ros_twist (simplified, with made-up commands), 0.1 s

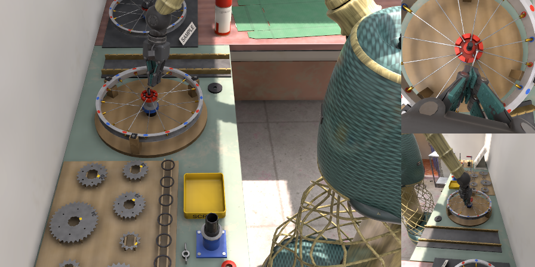R 760 -254 120, 7 24 -97, 96 -28 0, 1. Base. Camera 375 949 1130, 12 -69 -72, -98 -18 0

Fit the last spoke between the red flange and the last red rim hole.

twist: {linear: {x: 0.001, y: 0.002, z: -0.015}, angular: {x: 0.00, y: 0.00, z: 0.00}}
gripper: {position: 0.000}
cmd_vel: {linear: {x: 0.000, y: 0.000}, angular: {z: 0.00}}
